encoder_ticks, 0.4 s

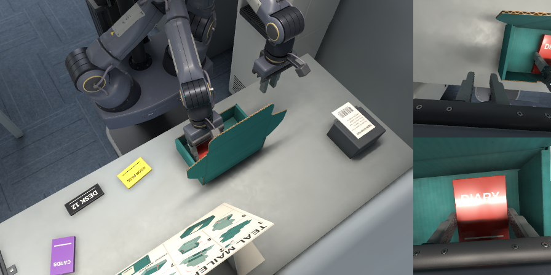R joints -85 80 -85 108 -111 -58 159, 447 -6 787, 31 0 -95, 0 -100 0, 84. L joints -57 22 -59 93 -2 75 0, 432 211 939, 1 0 -100, 0 -100 0, 26. Torso joints 361. Base. Camera 814 -271 1689, -40 28 -88, 56 83 1
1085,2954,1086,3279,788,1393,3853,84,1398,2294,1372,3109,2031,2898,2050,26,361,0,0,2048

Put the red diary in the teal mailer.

1092,2960,1101,3281,800,1407,3846,75,1398,2295,1372,3110,2031,2898,2049,26,361,0,0,2048
